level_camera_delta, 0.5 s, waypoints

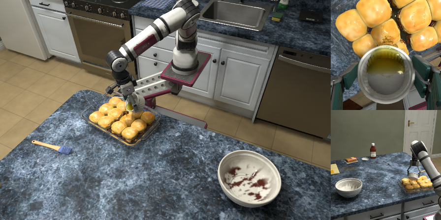R -165 820 875, 14 99 8, -44 -1 90, 88. Camera 968, -1 70 71, 100 1 0

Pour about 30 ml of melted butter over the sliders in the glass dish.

R525500484500500500490
